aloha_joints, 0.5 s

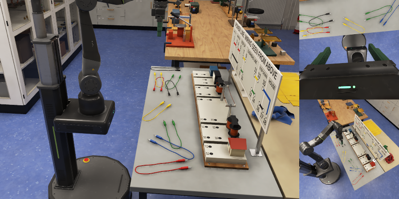R joints -21 9 63 0 108 21, 433 75 459, 0 0 -100, 0 -100 0, 110. Torso joints 425. Base. Camera 487 -1371 854, -6 87 -49, 100 8 2
[-0.367, 0.153, 1.100, -0.001, 1.889, 0.366, 1.00, 0.425, 0.000, 0.000, 0.000]

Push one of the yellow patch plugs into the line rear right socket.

[-0.365, 0.152, 1.101, 0.000, 1.889, 0.365, 1.00, 0.425, 0.017, 0.057, 0.005]
